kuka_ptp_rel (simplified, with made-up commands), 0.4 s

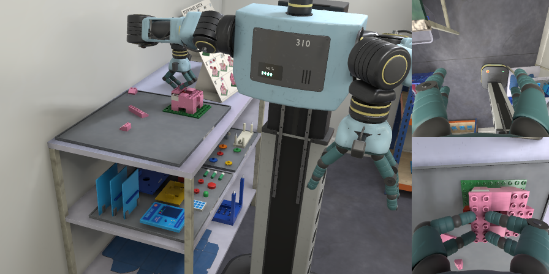R joints -44 82 -121 84 95 75 -93, -276 -526 90, 0 0 -100, -4 100 0, 12, tips 19 -14 109, 19 14 109, -19 15 109, -19 -15 109. L joints 106 48 -94 91 -79 98 -47, 504 236 311, 0 0 -100, 0 -100 0, 112, tips 19 66 131, 19 -66 131, -19 -66 131, -19 66 131. Torso joints 740. Base. Camera 1195 274 728, -81 -37 -45, -43 90 2

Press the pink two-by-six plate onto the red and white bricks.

R: PTP_REL {A1 -0.08, A2 -0.79, A3 0.26, A4 -0.67, A5 0.47, A6 0.70, A7 -0.06}
R: GRIP(0.0)
